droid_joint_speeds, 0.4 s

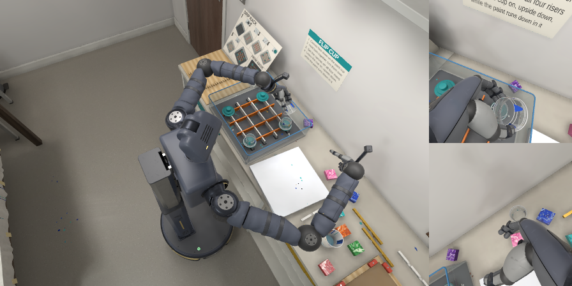R joints 87 52 -69 80 89 -70 93, 671 -248 197, 15 81 -57, 65 -51 -56, 82, tips 15 -2 124, 24 95 126, 6 95 125, -10 40 66, -22 39 59. L joints 101 43 -84 101 74 -70 116, 616 102 223, 18 -68 -71, -79 -53 32, 49, tips 15 -8 125, 24 -73 125, 7 -72 125, -10 -42 58, -22 -41 52. Torso joints 629. Base. Camera -96 -465 1274, 23 44 -87, 89 -46 0

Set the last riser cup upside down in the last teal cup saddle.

[0.19, -0.27, -0.31, -0.41, -0.46, -0.02, -0.72, 0.14, 0.000, 0.000, 0.000, 0.000, 0.000, 0.000, 0.000, 0.000, 0.000, 0.000, 0.000, 0.000, 0.000, 0.000, 0.000, 0.24, -0.01, -0.31, -0.40, -0.01, -0.65, -0.55, 0.64, 0.000, 0.000, 0.000, 0.000, 0.000, 0.000, 0.000, 0.000, 0.000, 0.000, 0.000, 0.000, 0.000, 0.000, 0.000, -0.001, 0.000, 0.000, 0.000]
